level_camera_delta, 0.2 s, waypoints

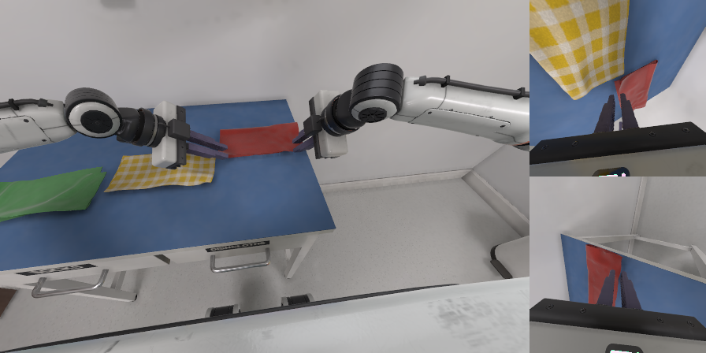R 94 342 385, -25 82 51, 9 55 -83, 14. L -117 342 357, 58 71 40, -11 -42 90, 14. Base. Head -7 52. Camera 1145, 0 78 62, 100 0 0

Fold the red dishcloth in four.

R508484493499500500508 L501484494500500500505 B500500500 E501500
